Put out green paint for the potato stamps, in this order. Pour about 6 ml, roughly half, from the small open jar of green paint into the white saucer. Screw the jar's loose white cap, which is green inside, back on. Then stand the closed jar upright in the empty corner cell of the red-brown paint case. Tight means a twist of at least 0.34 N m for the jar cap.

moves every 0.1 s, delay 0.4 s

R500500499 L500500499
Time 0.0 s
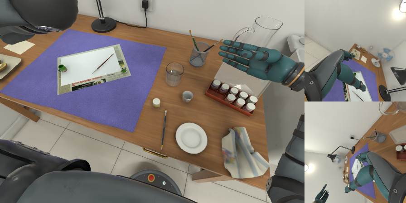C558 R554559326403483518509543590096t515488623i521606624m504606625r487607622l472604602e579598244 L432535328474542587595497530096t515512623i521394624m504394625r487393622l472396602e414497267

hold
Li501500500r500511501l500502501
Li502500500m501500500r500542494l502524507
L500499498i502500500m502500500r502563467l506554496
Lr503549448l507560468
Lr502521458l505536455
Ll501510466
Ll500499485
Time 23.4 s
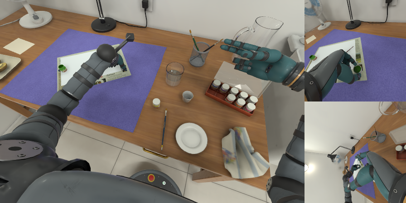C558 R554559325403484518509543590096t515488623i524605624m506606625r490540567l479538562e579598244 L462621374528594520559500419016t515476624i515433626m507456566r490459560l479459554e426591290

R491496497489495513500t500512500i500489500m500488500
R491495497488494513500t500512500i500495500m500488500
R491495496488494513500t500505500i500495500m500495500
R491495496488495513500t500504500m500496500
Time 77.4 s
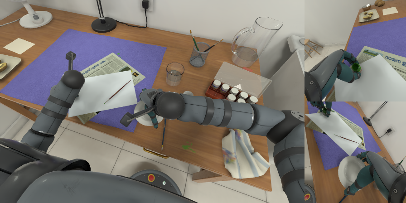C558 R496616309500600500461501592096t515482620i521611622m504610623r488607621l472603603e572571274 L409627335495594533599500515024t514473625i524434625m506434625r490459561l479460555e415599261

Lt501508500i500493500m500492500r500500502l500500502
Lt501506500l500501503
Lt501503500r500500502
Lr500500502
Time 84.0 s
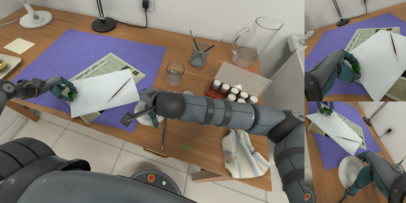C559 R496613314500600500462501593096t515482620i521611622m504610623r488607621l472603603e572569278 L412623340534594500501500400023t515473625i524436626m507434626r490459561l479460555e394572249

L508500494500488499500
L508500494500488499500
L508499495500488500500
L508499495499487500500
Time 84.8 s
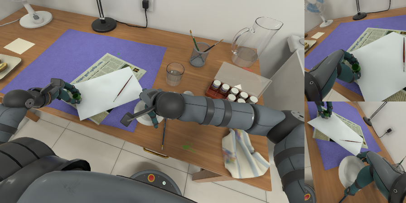C559 R496613314500600500462501593096t515482620i521611622m504610623r487607622l472603603e572569278 L418622336532594513538500408023t515473625i524436626m507434626r490459561l479460555e399580241

L503500497500496500500
L502499498500498500500
hold
Rt497507502m501496501
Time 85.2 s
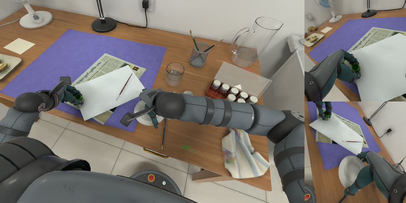C558 R496616309500600500461501592096t515482620i521611622m504610623r487607622l472603603e572571274 L421624329529594519555500417023t514473625i524436626m507434626r490459561l479460555e404588233

hold
hold
R505500497 L503500496500498500500
R510500495 L508500493500496500500
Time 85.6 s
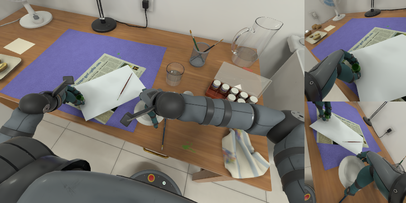C558 R496616309500600500461501592096t515482620i521611622m504610623r487607622l472603603e572571274 L422624328528594520559500419023t514473625i524436626m507434626r490459561l479460555e406589233

R517500492 L514499490500492501500
R523500490 L518499487500489501500
R525500489 L520499486500488500500e513513500
R525500489 L520500486500488500500e513513503
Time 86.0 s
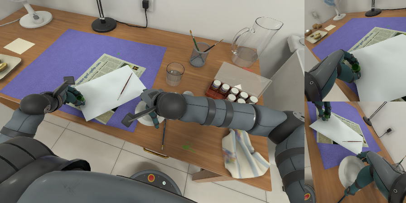C559 R497613314501600500462501593096t514482620i521610622m504610623r487607622l472603603e573569278 L422622333528594520560500420023t514473625i524436626m507434626r490459561l479460555e405587239

R523500490 L520500489500488500500e515516507
R521500491 L521500492500487500500e518517512
R516500493 L522500495499488500500
R510501495 L523499499499488500500
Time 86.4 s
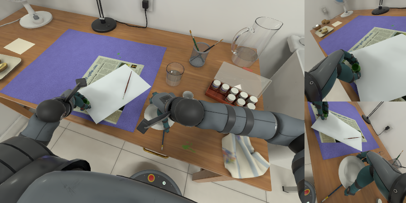C558 R507616305500600500461500592096t514482620i521610622m504610623r487607622l472603603e581571268 L430624322523594525573500432023t514473625i524436626m507434626r490459561l479460555e411595232

R505500497 L522500502500489500500
L522500505500490500500
L520499508500491500500
L518499512500493499500
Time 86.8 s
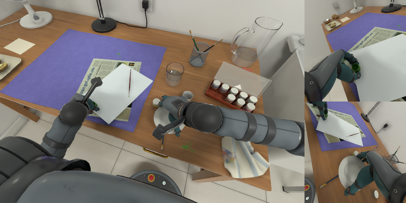C558 R515616302500600500461500592096t514482620i521610622m504610623r487607622l472603603e589570262 L439624320518594529585500447023t514473625i524436626m507434626r490459561l479460555e419602236

L515500515500494499500
L514500517500495500500
L514499518500496500500e528506521
L514499518500496500500e532506518
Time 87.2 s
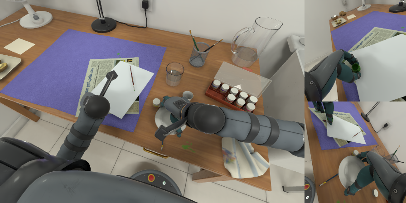C558 R515616302500600500461500592096t514482620i521610622m504610623r487607622l472603603e590570261 L448624323513594532592500461023t514473625i524436626m507434626r490459561l479460555e429609247

L514499517500495500500e527502519
Rt499507502r501495501 L514499517500495500500
L513499518501496500500
L513500518501496500500
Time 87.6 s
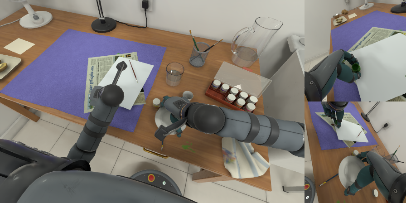C558 R515616301501600500461501592096t514482620i521610622m504610623r487607622l472603603e590570261 L454624331511594532595500468023t514473625i524436626m507434626r490459561l479460555e440612257

L513499518500495500500
L514499518500495500500
L513499516501496500500
L511499514501496500500
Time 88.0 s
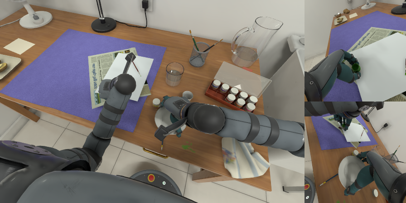C558 R515616301500600500461501592096t515482620i521610622m504610623r488607622l472603603e590570261 L460624340509594533597500475023t514473625i524436626m507434626r490459561l479460555e450612265

L508499510500497500500
L505500506
L502500502
L500499500
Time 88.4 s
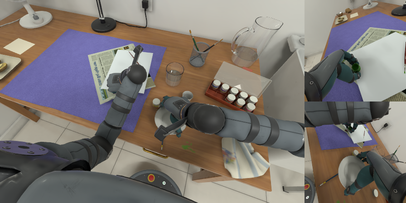C558 R515616301500600500461501592096t515482620i521610622m504610623r488607622l472603603e590570261 L465624347506594533598500482023t514473625i524436626m507434626r490459561l479460555e458610273

hold
hold
hold
hold
